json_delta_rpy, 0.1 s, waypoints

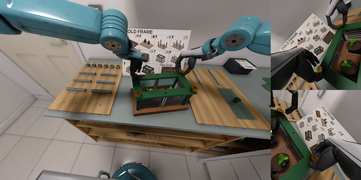R 588 -191 974, 0 0 -100, 88 48 0, 24, tips 15 28 125, 24 68 125, 6 67 125. L 534 42 987, 0 0 -100, -96 27 0, 33, tips 15 -23 125, 24 -71 126, 6 -71 125. Base. Head 6 49. Camera 190 8 1257, 66 7 -75, 10 -100 0

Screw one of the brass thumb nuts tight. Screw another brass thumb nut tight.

{"right": {"position": {"x": 0.1, "y": 0.2, "z": -0.7}, "rotation": {"roll": 0.1, "pitch": 0.0, "yaw": -0.8}, "grip": 0.18, "thumb": {"thumb_x": 0.0, "thumb_y": 3.2, "thumb_z": 0.0}, "index": {"index_x": 0.0, "index_y": -4.0, "index_z": 0.0}, "middle": {"middle_x": 0.0, "middle_y": -1.0, "middle_z": 0.0}}, "left": {"position": {"x": -0.1, "y": 0.1, "z": -0.3}, "rotation": {"roll": 0.2, "pitch": -0.4, "yaw": 0.4}, "thumb": {"thumb_x": -0.2, "thumb_y": -0.1, "thumb_z": 0.0}, "index": {"index_x": -0.7, "index_y": 0.0, "index_z": 0.1}, "middle": {"middle_x": 0.0, "middle_y": -0.1, "middle_z": 0.1}}, "base": {"forward": 0.0, "left": -0.1, "turn_left": 0.0}, "head": {"pan": 0.1, "tilt": -0.1}}
